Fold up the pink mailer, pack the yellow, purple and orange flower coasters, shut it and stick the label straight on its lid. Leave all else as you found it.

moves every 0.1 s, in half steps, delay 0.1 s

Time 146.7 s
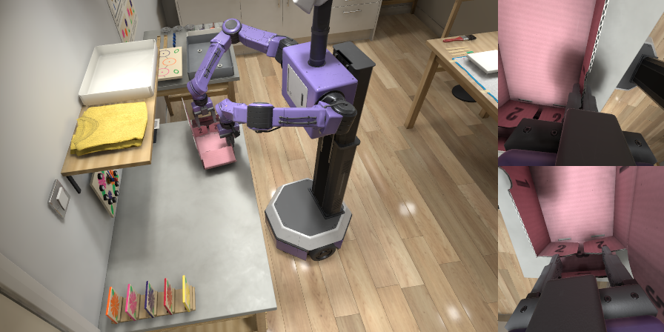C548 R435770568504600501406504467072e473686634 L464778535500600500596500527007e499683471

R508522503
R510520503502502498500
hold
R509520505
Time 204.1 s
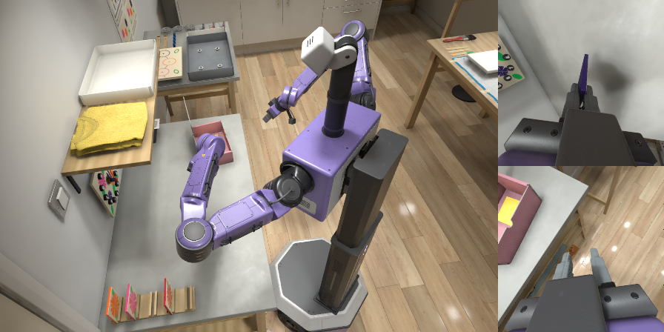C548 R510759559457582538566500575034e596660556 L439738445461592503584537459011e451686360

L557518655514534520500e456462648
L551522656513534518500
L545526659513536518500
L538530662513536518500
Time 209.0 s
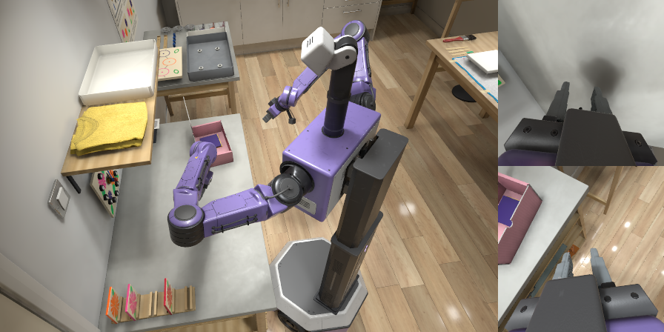C548 R510759559457582538566500575034e596660556 L430755442471595488592525470040e447686368

L419530358482456477500
L415530358484458478500
L411526359484462480500
L409520361487464482500
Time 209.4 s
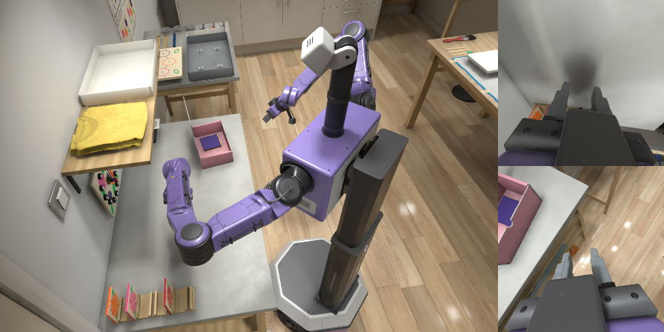C548 R510759559457582538566500575034e596660556 L417760420488596474599510492040e452691357

L405514360487468484500
L403510360490472488500
L396504357490480491500
L394498356
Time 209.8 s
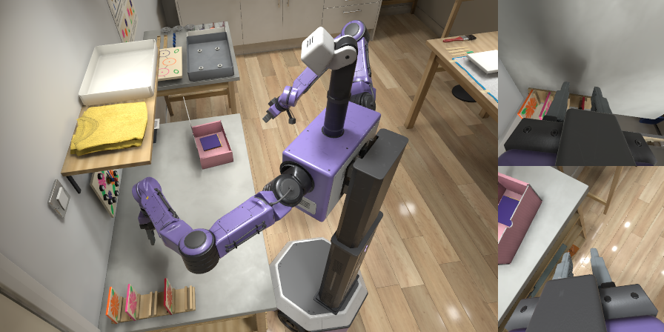C548 R510759559457582538566500575034e596660556 L402762398502595468600501509040e455694353

L395492362
L400488367
L398482367e487496517
L396478368e475494533
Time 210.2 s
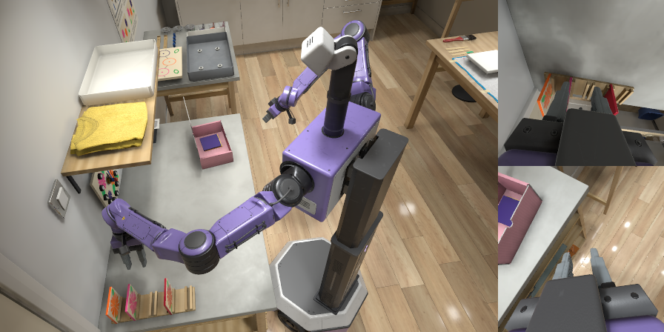C548 R510759559457582538566500575034e596660556 L386761376505594466599499512040e455694353

L404476380
L423476404
L451482439
L474488468
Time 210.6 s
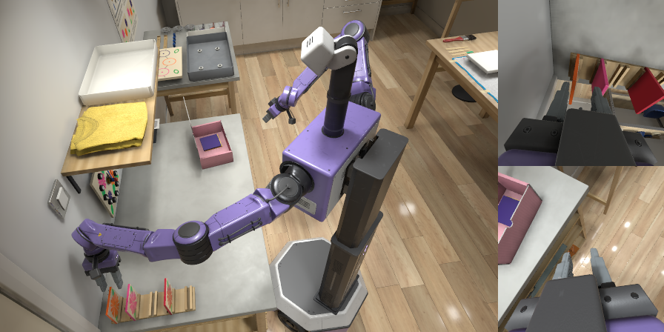C548 R509759559457582538566500575034e596660556 L372758358505594467599499512040e451693359

hold
hold
hold
hold
L501526494
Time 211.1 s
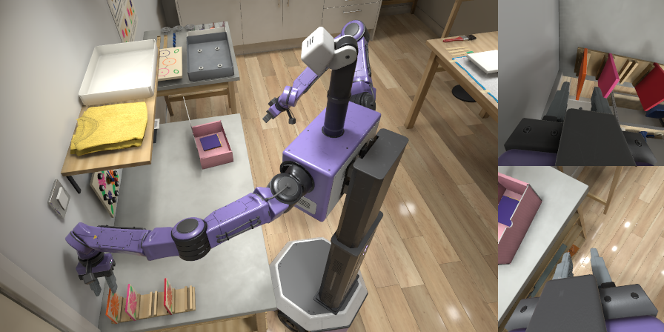C548 R510759559457582538566500575034e596660556 L370757356504594466599500512040e449692362

L502548487500500500490
L503562483
L501558484
L502538489
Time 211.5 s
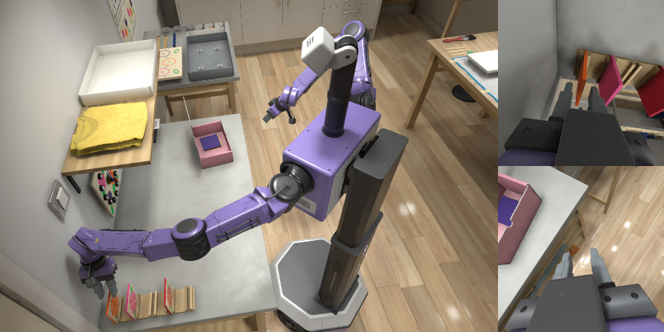C548 R510759559457582538566500575034e596660556 L370763354504594466599500512030e449694362

L501520494
hold
L500500500500500500470
hold
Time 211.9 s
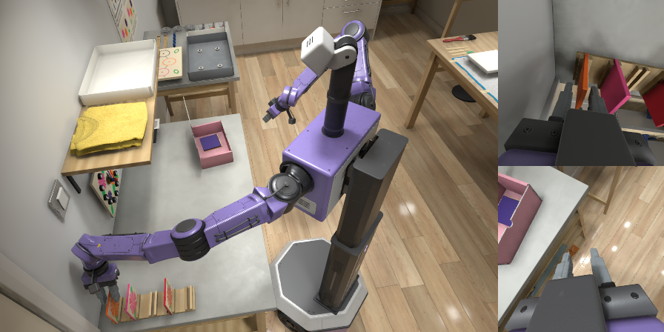C548 R510759559457582538566500575034e596660556 L370768353504594466599500512030e448695363

hold
hold
L502496500
L502480500
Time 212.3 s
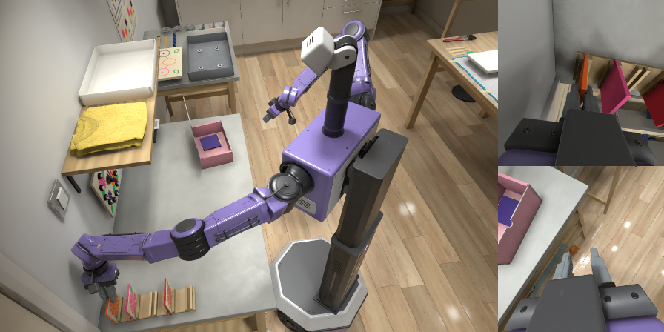C548 R510759559457582538566500575034e596660556 L370768353504594466599500512011e448695363

L500464500
L500464502
L500476500
hold
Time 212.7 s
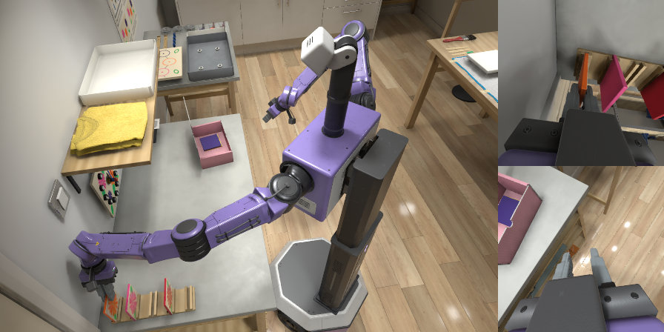C548 R510759559457582538566500575034e596660556 L370763353504594466599500512011e449694362

hold
L500498500
hold
hold
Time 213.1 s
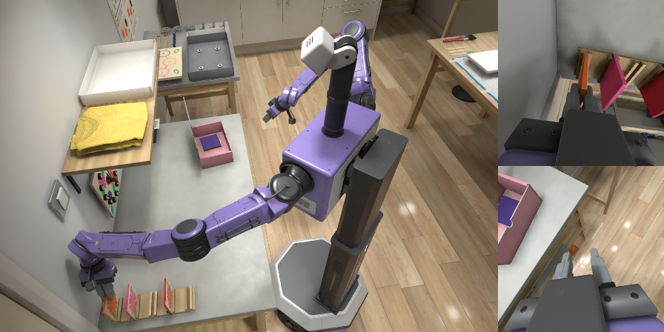C548 R510759559457582538566500575034e596660556 L370763353504594466599500512011e449694362

L502496546
L501496591
L500494632
L508496641e484490537
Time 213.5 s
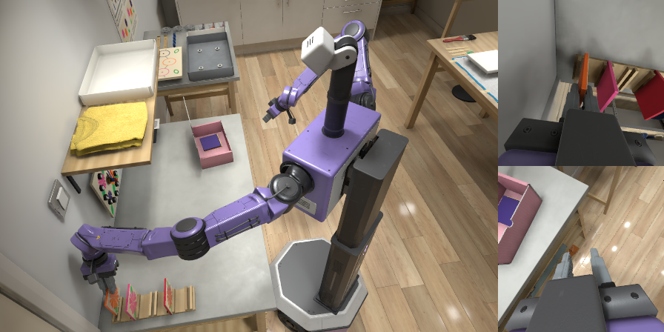C548 R510759558457582538566500575034e596660556 L370762360504594466599500512011e448693363

L540506629499502506500e501496496
L578516614498504511500e526504453
L609516605497508517500
L622506607499512518500
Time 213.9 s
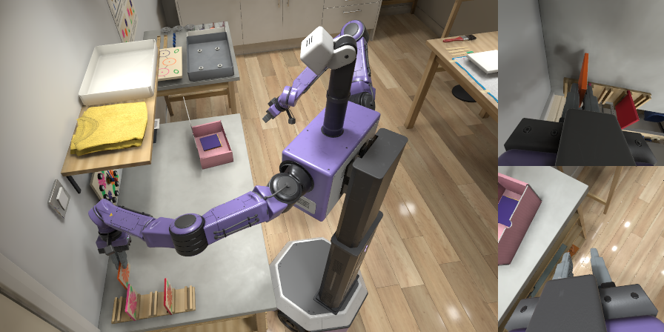C548 R509759559457582538566500575034e596660556 L376763381500593464599504510011e448692364

L623496613499516516500
L620486619501520516500
L616480622502522514500
L614476622502524514500
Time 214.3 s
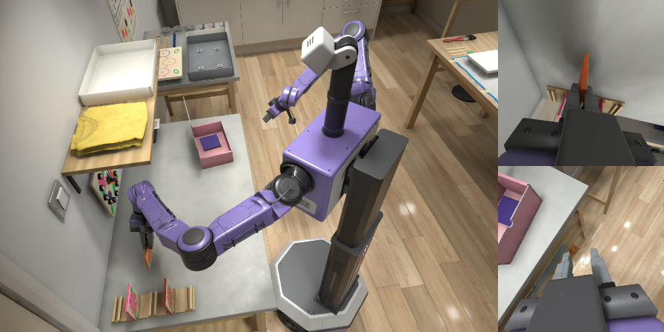C548 R510759559457582538566500575034e596660556 L396763400487593464599514501011e453693355

L610474621504526513500
L606472622504526513500e478474536
L603470624504528513500e470470552
L601468629504528513500
